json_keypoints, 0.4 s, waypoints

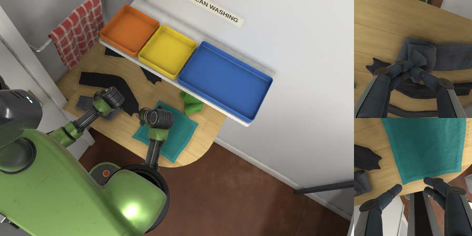R 401 -48 149, 0 0 -100, -17 -99 0, 45, tips 0 -31 146, 12 30 147, -12 30 147. L 406 197 65, 13 2 -99, -18 98 0, 0, tips 0 4 140, 12 -7 144, -12 -7 145. Base. Camera 67 -257 1284, 36 9 -93, 50 -86 11
{"right": {"points": [400.7, -48.1, 268.5, 406.1, -16.0, 148.6, 395.3, -79.7, 148.4], "thumb": [0.0, -31.5, 145.7], "index": [11.5, 30.2, 146.8], "middle": [-11.5, 30.2, 146.7]}, "left": {"points": [390.5, 194.5, 183.9, 404.6, 207.2, 65.0, 408.2, 187.5, 65.0], "thumb": [0.0, 4.4, 140.3], "index": [11.5, -6.5, 144.3], "middle": [-11.5, -7.4, 144.7]}, "base": [0.0, 0.0, 0.000]}

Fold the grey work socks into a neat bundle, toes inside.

{"right": {"points": [400.9, -48.0, 268.5, 406.3, -15.8, 148.6, 395.4, -79.7, 148.4], "thumb": [0.0, -31.6, 145.7], "index": [11.5, 30.3, 146.8], "middle": [-11.5, 30.5, 146.7]}, "left": {"points": [390.7, 190.5, 176.9, 404.8, 203.1, 58.0, 408.4, 183.4, 58.0], "thumb": [0.0, -13.5, 129.9], "index": [11.5, 11.2, 135.0], "middle": [-11.5, 11.2, 135.4]}, "base": [-0.2, -0.1, 0.000]}
